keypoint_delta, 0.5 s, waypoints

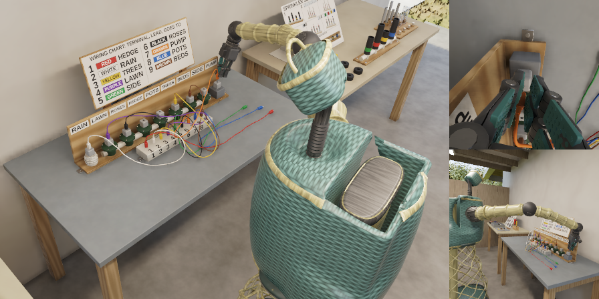R 45 1216 2006, -27 95 -16, 53 1 -85, 12. Base. Camera 1355, 3 65 76, 100 -5 0

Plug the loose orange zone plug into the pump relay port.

R501522499506500490493500510
